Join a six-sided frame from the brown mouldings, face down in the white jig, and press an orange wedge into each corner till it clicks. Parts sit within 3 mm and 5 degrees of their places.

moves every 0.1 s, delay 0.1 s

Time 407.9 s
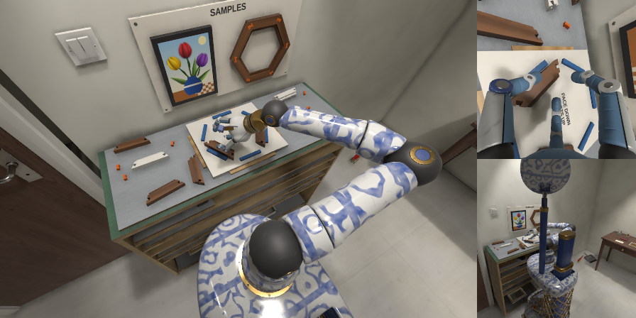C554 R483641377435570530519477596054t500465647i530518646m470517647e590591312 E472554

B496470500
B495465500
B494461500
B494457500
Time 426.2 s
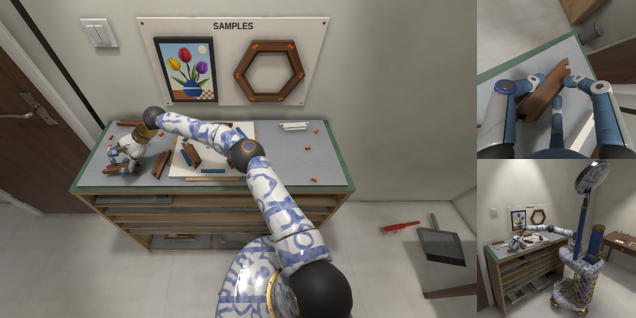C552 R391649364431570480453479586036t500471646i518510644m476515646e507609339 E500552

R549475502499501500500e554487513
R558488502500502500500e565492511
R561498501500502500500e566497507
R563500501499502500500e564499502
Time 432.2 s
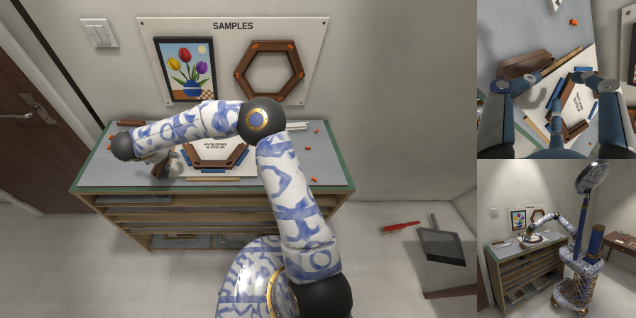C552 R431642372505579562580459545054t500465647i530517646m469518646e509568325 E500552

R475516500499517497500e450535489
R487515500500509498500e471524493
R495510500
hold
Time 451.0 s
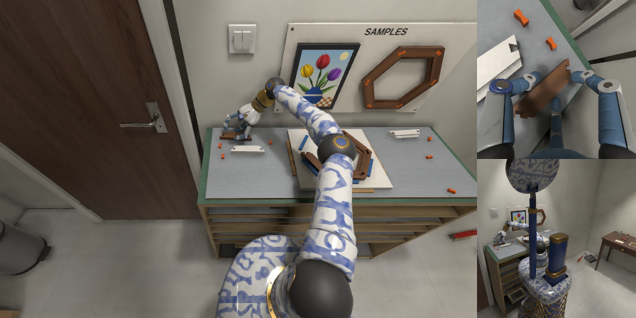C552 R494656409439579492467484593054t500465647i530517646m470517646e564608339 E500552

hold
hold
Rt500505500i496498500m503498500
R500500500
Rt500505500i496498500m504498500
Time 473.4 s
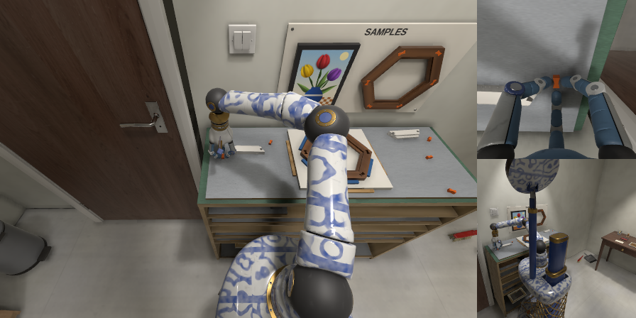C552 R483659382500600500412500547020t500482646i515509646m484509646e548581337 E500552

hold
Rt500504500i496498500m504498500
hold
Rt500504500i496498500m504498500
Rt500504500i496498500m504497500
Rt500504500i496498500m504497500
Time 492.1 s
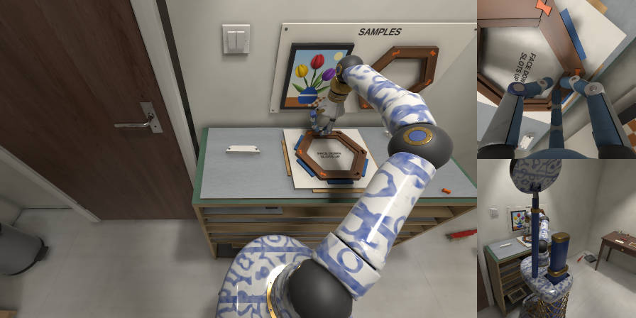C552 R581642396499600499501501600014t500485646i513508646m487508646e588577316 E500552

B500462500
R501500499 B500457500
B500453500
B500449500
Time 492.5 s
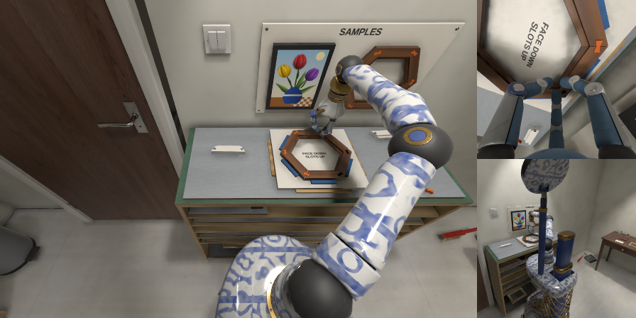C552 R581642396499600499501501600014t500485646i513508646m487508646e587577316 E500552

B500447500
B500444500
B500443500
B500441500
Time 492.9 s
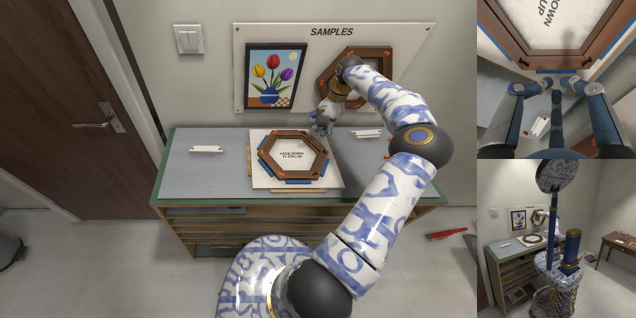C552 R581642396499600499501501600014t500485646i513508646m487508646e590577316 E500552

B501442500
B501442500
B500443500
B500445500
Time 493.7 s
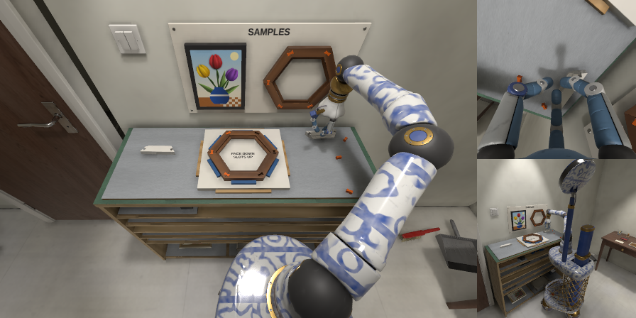C552 R581642396499600499501501600014t500485646i513508646m487508646e589577316 E500552

B500464500
B500469500
B500475500
B500481500
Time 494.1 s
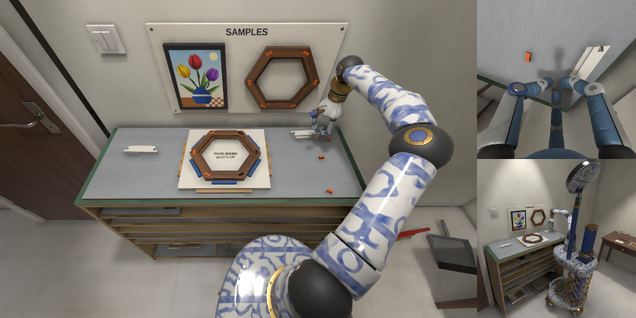C552 R581642396499600499501501600014t500485646i513508646m487508646e586577316 E500552

B500487500
B500494500
hold
hold
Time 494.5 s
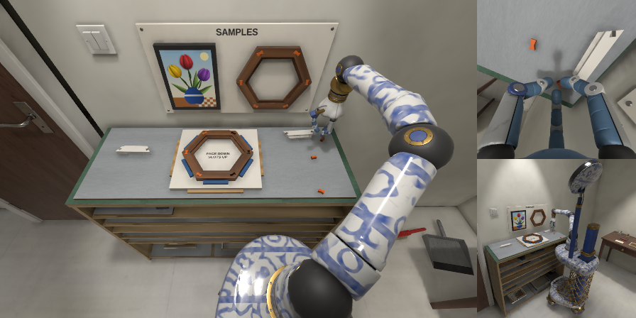C552 R581642396499600499501501600014t500485646i513508646m487508646e586577316 E500552

hold
hold
hold
R501500501500499500500t500499500m499500500
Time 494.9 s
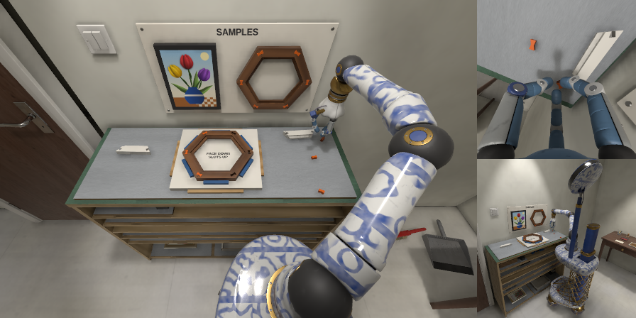C552 R581642396499600499501501600014t500485646i513508646m487508646e587577316 E500552

R509500506500492500500t500497500i502501500m498501500
R516501512501484500500t500498500
R521510516501480499500
R522520516501479499500
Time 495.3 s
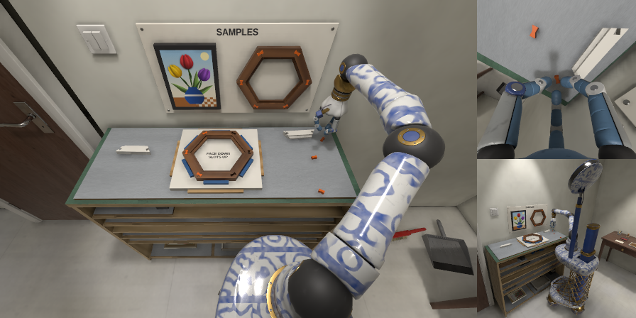C552 R586643400499600500485500599018t500483646i515508646m485508646e586579318 E500552

R513524511501486499500
R504523504
R500515500
R500507500
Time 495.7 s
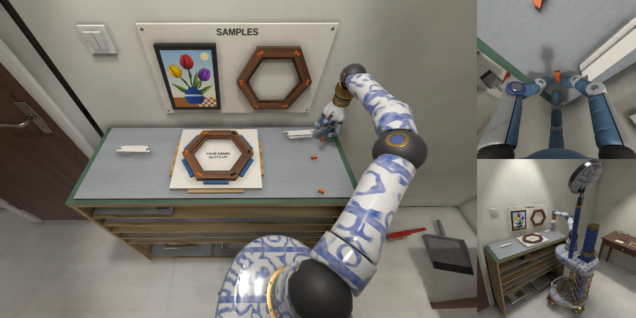C552 R591653403500600500469500595019t500483646i515509646m485509646e586587322 E500552

R500502500
hold
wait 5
R499500500
hold
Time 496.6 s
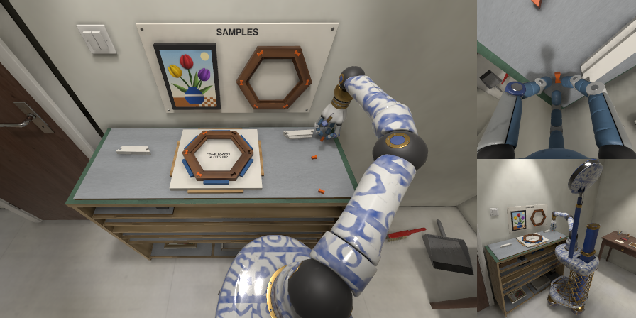C552 R591654403500600500469500595019t500483646i515509646m485509646e586587322 E500552

hold
hold
R500504501499499501500
R501508503499498501500
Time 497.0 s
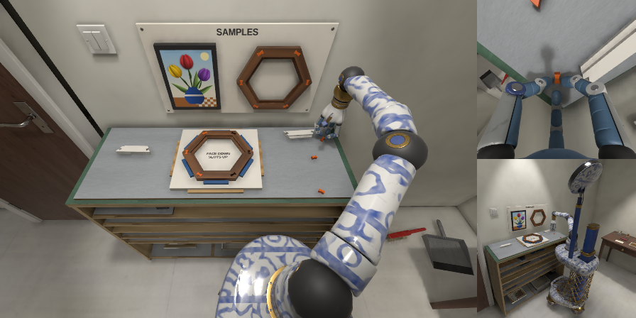C552 R590654404500600500469500595019t500483646i515509646m485509646e586588323 E500552

R501511503499498500500
R500511501
R500508501
R500505500
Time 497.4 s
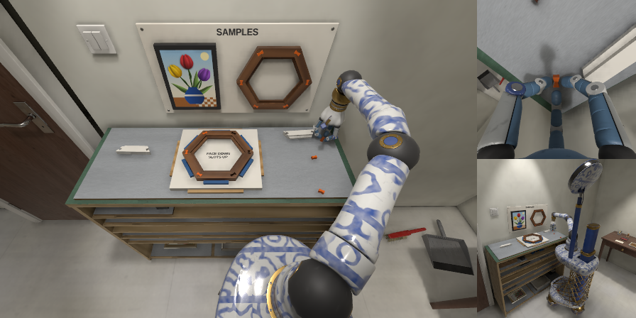C552 R591658404500600499467501594019t500483646i515509646m485509646e585590324 E500552

R500502500
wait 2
Rt500503500i498499500m502499500
Rt500505500i496498500m504498500
hold
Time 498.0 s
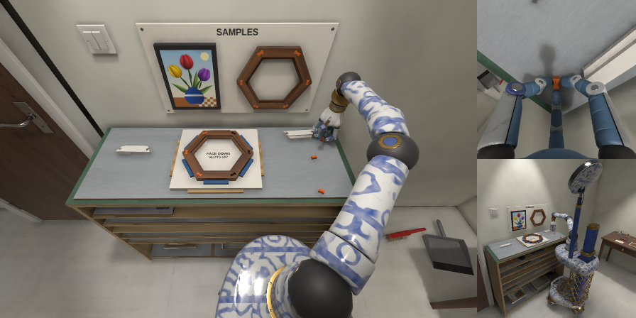C552 R591659404500600499467501594018t500483646i515508646m485508646e585591324 E500552

Rt500505500i496498500m504498500
Rt500505500i496498500m504498500
Rt500499500i500499500m504498500
Rt500502498i497497498m503498498
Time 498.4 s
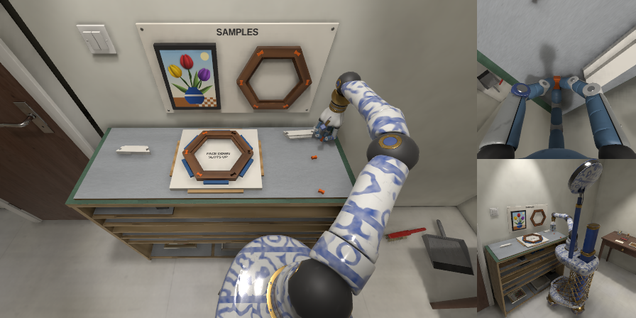C552 R591659404500600499467501594009t500489647i511507647m489506647e585591324 E500552

Rt500506497i492495495m506496496
Rt500510495i489494493m508495494
Rt500506497i493496496m504497497
hold
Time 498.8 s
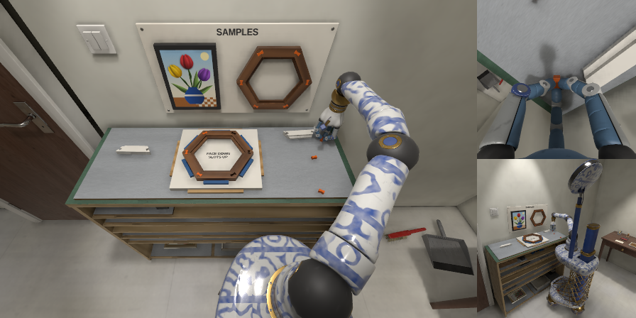C552 R591659404500600499467501594005t500490646i510506646m491505645e585591324 E500552

hold
R500485500t500505498e500498498
R498470499500499500500
R488463496500498500500
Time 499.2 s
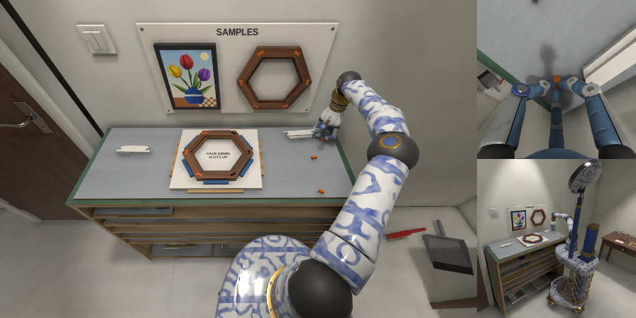C552 R591657404500600499467501594005t500490646i510506646m491505645e585591324 E500552

R474463493501496500500
R460474488501493499500
R450488485501490498500e500478487
R445496484501487498500t500507497i493494496m506497497
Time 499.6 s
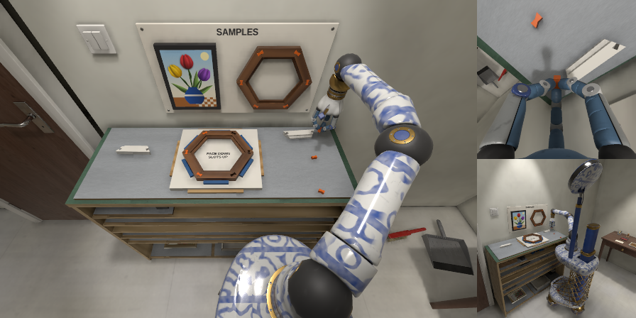C552 R580643402501600501461500592005t500490646i510506646m491505645e584580320 E500552

R445499484501485498500t500507496i492493495m507496496
R445500484501484498500t500508496m508495496
R444500484502484498500i491493495e490488499
R444500484502484498500e489491502
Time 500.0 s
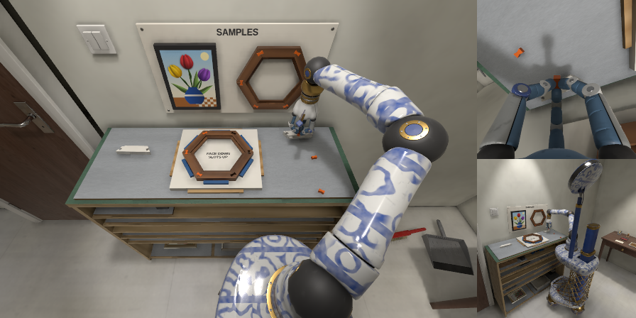C552 R557642395505600504443500582005t500490646i510506646m491505645e581572317 E500552

R445500484501484498500e485492505
R445500484500485498500t500506497i493494496m505496497e481493507
R445500484500485497500t500507496i492493495m506496496e478494509
R445501484501487497500t500505498i494495497m504497498e476496511
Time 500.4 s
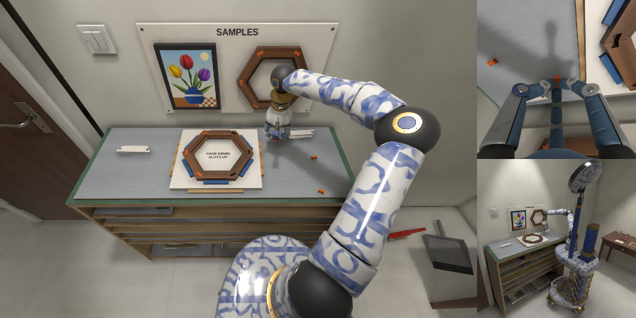C552 R532642388508599507425501566005t500490646i510506646m492505645e575568319 E500552

R447504485501489498500e476498512
R460509488500492499500i494495496e481501511
R474512493500496500500e487504509
R488510497
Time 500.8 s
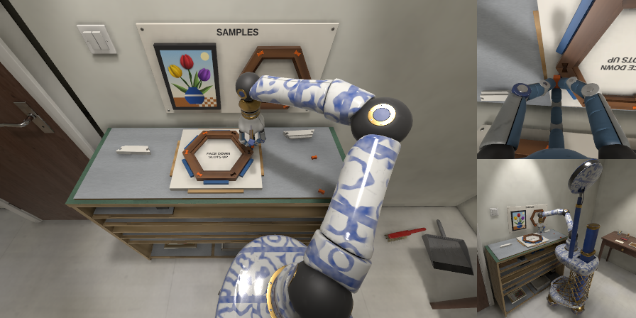C552 R511644382510599510415504552005t500490646i510506646m491505646e565567324 E500552

R496505499
R500502499
R501501500
hold
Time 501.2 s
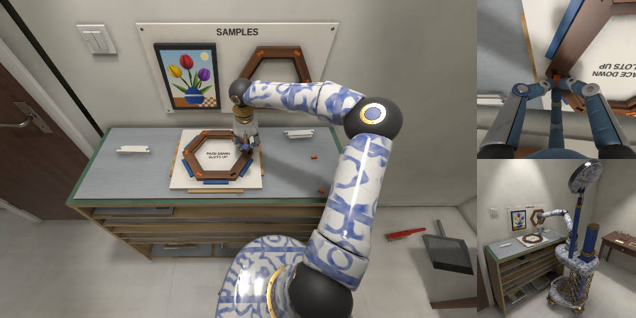C552 R507647381510599510414503552005t500490646i510506646m491505646e563568325 E500552

hold
hold
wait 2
R502504499499498499500
R504507498498498498500
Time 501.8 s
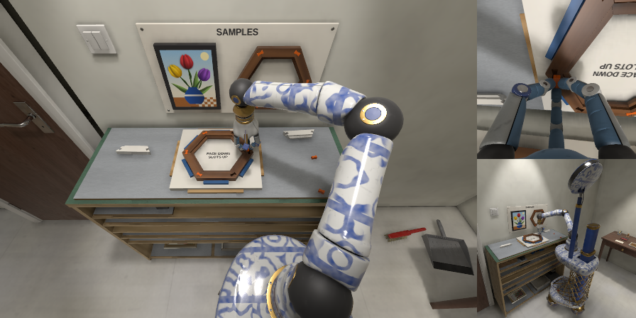C552 R508647382510599510414503551005t500490646i510506646m491505646e563568325 E500552

R504507498498499499500
R502504499
R500502500
R499502500
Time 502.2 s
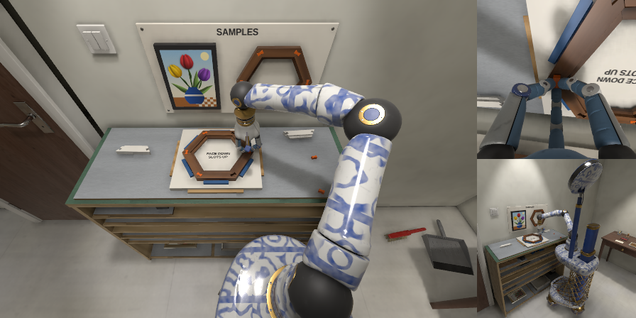C552 R509650381511599508414506550005t500490646i510506646m491505646e563569326 E500552

hold
hold
R500501499499500501500t500506497i495495497m503498498
R500501499498500502500
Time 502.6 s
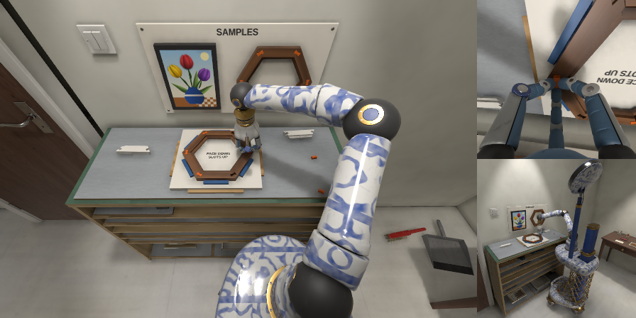C552 R509650381511599508414506550005t500489646i510506646m491505646e563569326 E500552

R501501501496500504500
R502501502494500506500
R502502502494500506500
R502502502495500505500
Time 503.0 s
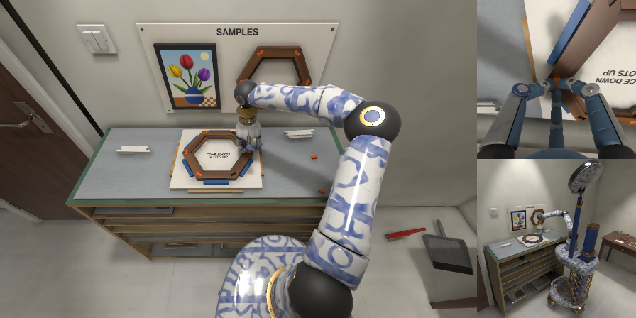C552 R509651381504600501413503550005t500490646i510506646m491505646e566573327 E500552

Rt500507496i494494496m504497497
Ri493493495m506496496
Rt501508496i492492495m507495496
hold
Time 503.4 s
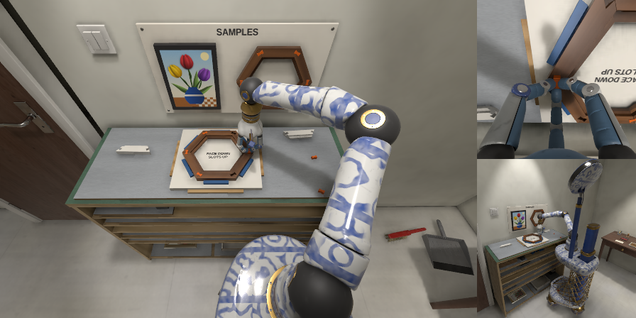C552 R509651381501600498413502550005t500490646i510506646m491505645e567574327 E500552

Rt500506497i494494496m505497497
Rt500502499i498498499m501499499
Rt500499500i501500500m499500500
Rt500498500i501501500m499501500
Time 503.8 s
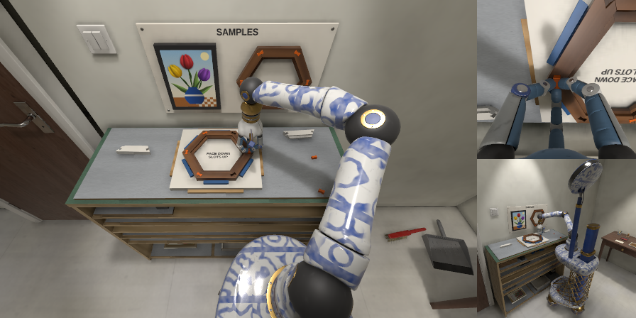C552 R509651381501600498413502550006t500489646i510506646m491505645e567574327 E500552

Rt500498500i502501500m498501500
hold
hold
Rt500498500
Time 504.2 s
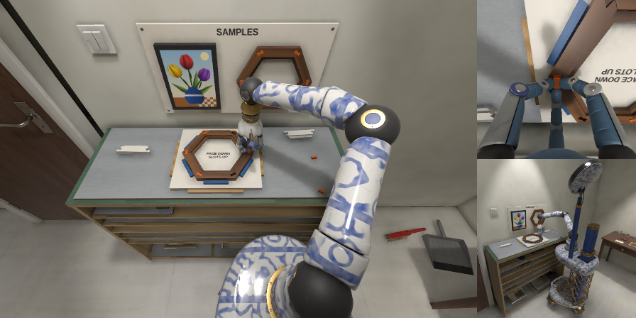C552 R509651381501600498413502550009t500488646i511507645m489506645e567574327 E500552

hold
Ri502501501
Rt500499501
hold
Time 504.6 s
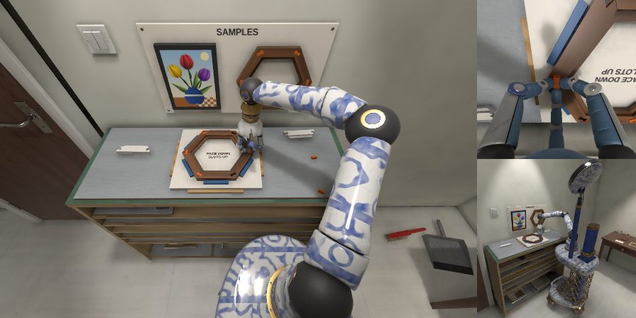C552 R509651381501600498413502550010t500487645i511507645m489506645e567574327 E500552

hold
Ri502501501
hold
Ri503501501
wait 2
R504488498500499500500t500496501i504502501m499501500
R510477494500497500500i504502501e508491490
R525478483500491500500i501501500m498501500e523489481
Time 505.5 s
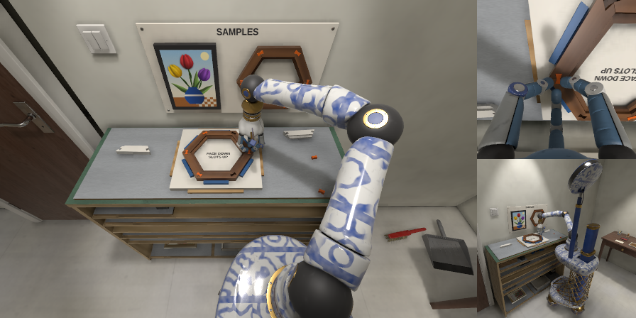C552 R511646380501600498412502548015t500484647i515509646m488507645e568572325 E500552

R539486474500485500500m497501501e536489471
R547493470500480500500m497502501e541493466
R548498469500476500500e542499463
R548500468499474500500t500499500e541503462
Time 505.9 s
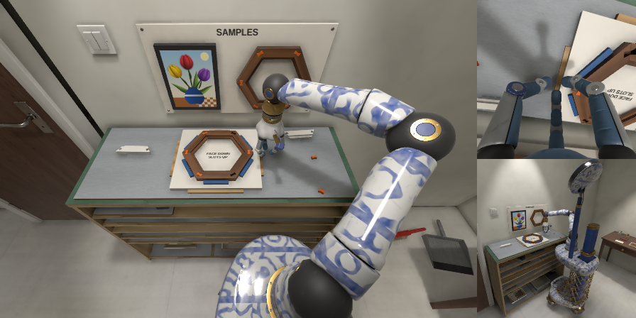C552 R527642370501600499403501526018t500483647i515509646m486508646e581569315 E500552

R548501468499473500500e539507460
R548501469499472500500e537510458
R548500469500472500500e534513456
R548501468500474500500e532515454
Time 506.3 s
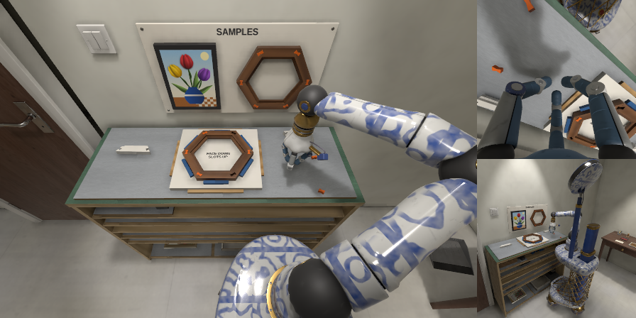C552 R550642354500600500402500480019t500482647i515509646m485509646e602573292 E500552

R548503468499477500500e527517454
R545510471499481500500e523519456
R539518475499485499500e519521462
R524524485500492499500
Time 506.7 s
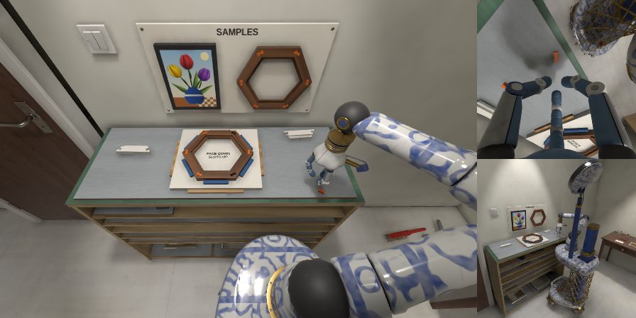C552 R567645343499600500411500455019t500482647i515509646m485509646e610579277 E500552

R508525495
R500517500
R499508500499500500500
hold
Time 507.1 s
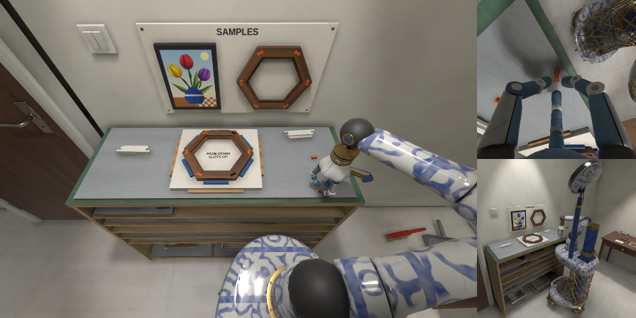C552 R571653340500600500413500451019t500482647i515509646m485509646e614585271 E500552

hold
R500500500
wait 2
R499504500
R499508501501499500500
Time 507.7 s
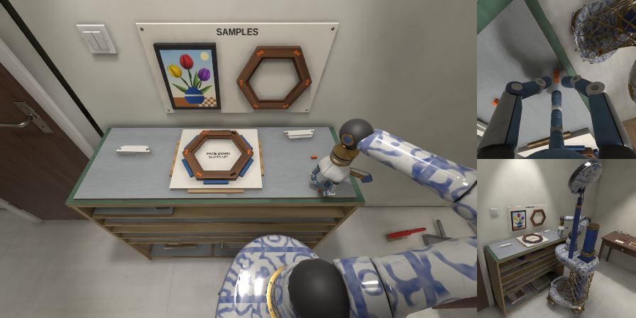C552 R571654340500600500413500451019t500482647i515509646m485509646e614585272 E500552

R499510501
R499510500
R500508500
R500505500
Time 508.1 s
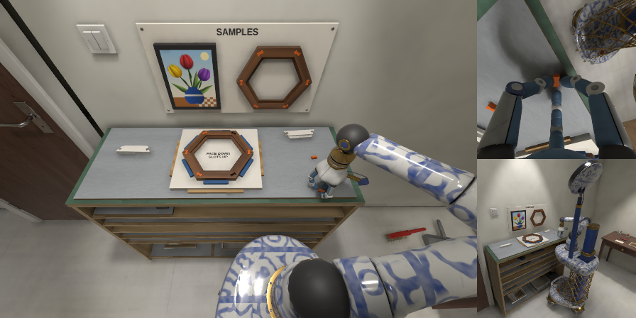C552 R571658341500600500413500450019t500482647i515509646m485509646e614586272 E500552

hold
R500500500
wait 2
Rt500505500i496498500m503498500
hold
Rt500505500i496498500m503498500
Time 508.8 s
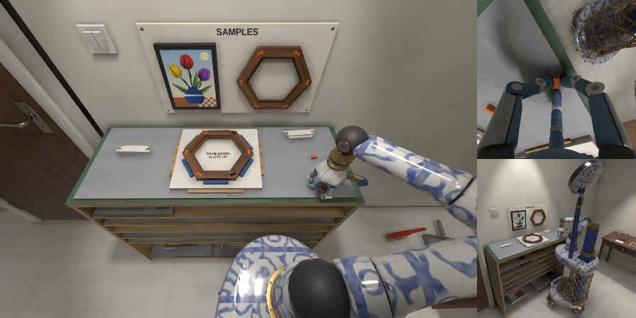C552 R571659341500600500413500450018t500483647i514508646m485508646e614587272 E500552

Rt500505500i496498500m504498500
Rt500505500i496498500m504498500
Rt500501500i500499500m504498500
Rt500502499i499498499m501500500
